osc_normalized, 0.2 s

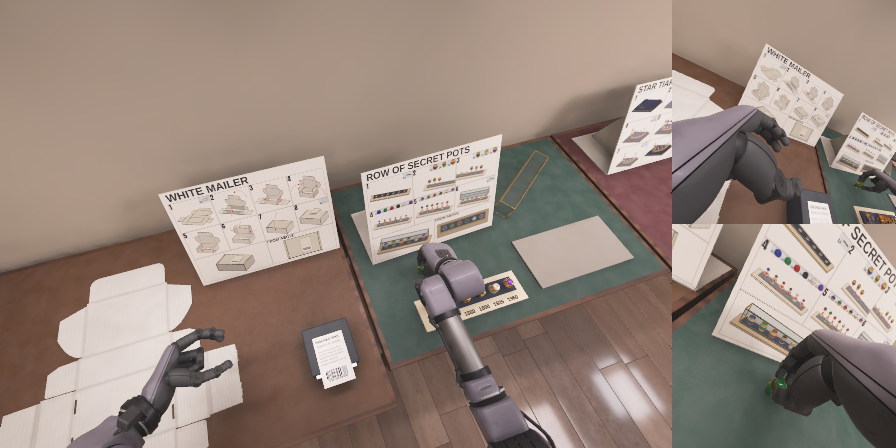R 461 -354 60, 1 -1 -100, 97 -25 2, 11, tips 15 35 124, 22 62 125, 5 60 125, -12 43 56, -28 40 51. L 369 171 237, 8 -90 -43, -95 -20 23, 48, tips 15 -16 124, 23 -78 126, 5 -78 125, -11 -40 66, -27 -37 59. Base. Head -17 60. Camera 223 -20 877, 47 -15 -87, -30 -96 0

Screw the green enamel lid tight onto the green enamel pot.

[0.000, 0.002, 0.049, 0.002, 0.005, 0.102, 1.00, 0.000, 0.000, 0.000, 0.000, 0.000, 0.000, 0.000, 0.000, 0.000, 0.000, 0.000, 0.000, 0.000, 0.000, 0.000, 0.000, 0.000, 0.000, 0.000, 0.000, 0.000, 0.00, 0.000, 0.000, 0.000, 0.000, 0.000, 0.000, 0.000, 0.000, 0.000, 0.000, 0.000, 0.000, 0.000, 0.000, 0.000, 0.000, 0.000, 0.000, 0.000, 0.000]
